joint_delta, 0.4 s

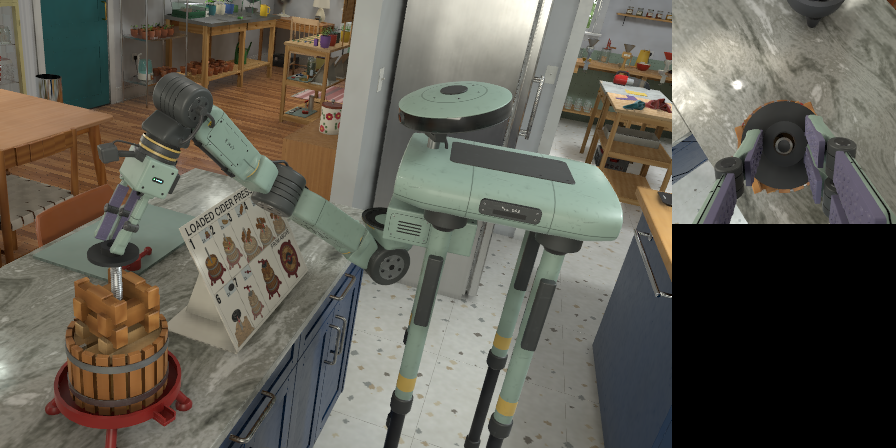R joints -35 122 -67 36 -101 105 24, 616 544 356, 30 33 -90, 75 -67 1, 35. Torso joints 618. Base. Camera 136 1304 808, 15 -90 -41, -97 -22 13

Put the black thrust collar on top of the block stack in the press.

R519492507537505502524465 B500500500
